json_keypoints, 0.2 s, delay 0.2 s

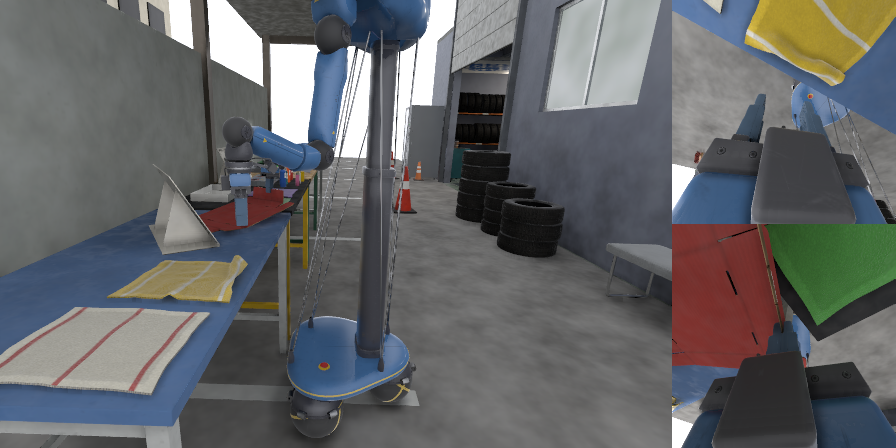R 385 -443 905, 6 9 -99, -52 -85 -11, 2. L 318 496 992, 0 0 -100, 26 -96 0, 50. Base. Camera 101 1431 1232, -4 -97 -26, -100 3 3
{"right": {"points": [377.8, -453.5, 1024.2, 390.9, -433.8, 906.0, 379.5, -452.5, 903.7]}, "left": {"points": [318.5, 495.6, 1112.0, 327.3, 462.0, 991.9, 308.6, 529.9, 992.1]}, "base": [0.0, 0.0, 0.000]}

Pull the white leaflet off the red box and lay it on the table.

{"right": {"points": [397.8, -467.3, 1024.6, 408.2, -447.7, 906.2, 399.5, -465.6, 904.2]}, "left": {"points": [318.4, 495.7, 1112.0, 327.2, 462.0, 991.8, 308.6, 530.0, 992.1]}, "base": [0.0, 0.1, 0.000]}
